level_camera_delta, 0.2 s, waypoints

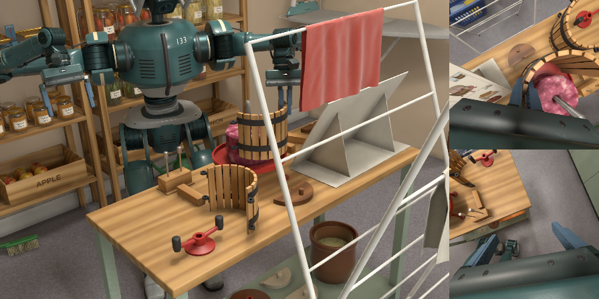R -469 486 1376, 21 91 -36, -86 0 -51, 110. L 154 530 1390, -1 95 -31, -100 0 3, 9. Base. Camera 768, -2 42 91, 100 5 0

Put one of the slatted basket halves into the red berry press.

R500500500 L500513500500500501491 B500500500
